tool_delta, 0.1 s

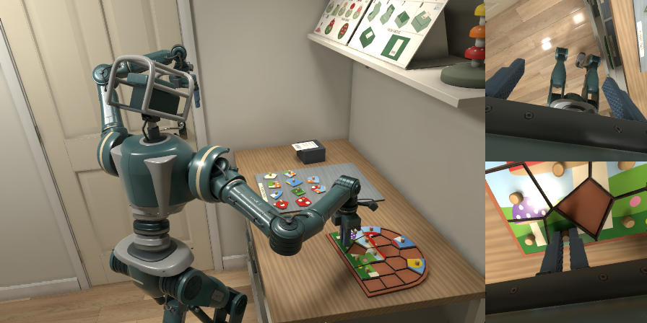R 283 801 984, 0 100 -1, 21 -1 -98, 10. L -272 446 1502, 0 100 0, 86 0 -52, 110. Base. Camera 834, -3 44 90, 100 7 0

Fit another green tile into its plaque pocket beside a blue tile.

R500500500500500500513 L500500500 B500500500
